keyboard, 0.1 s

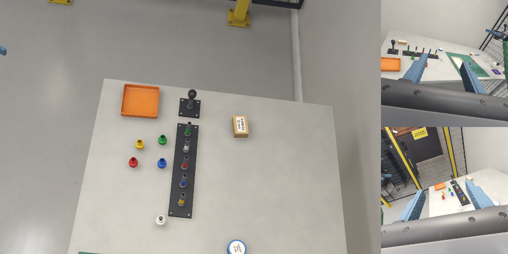R -38 965 213, 22 8 97, 97 4 -23, 78. L -409 1031 803, 90 6 -44, -43 -12 -90, 64. Camera 1350, 9 85 52, 99 -10 0

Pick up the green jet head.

R> d3 f10 w18 k2 x32 L> d18 f1 s5 k1 e1 l1 x18
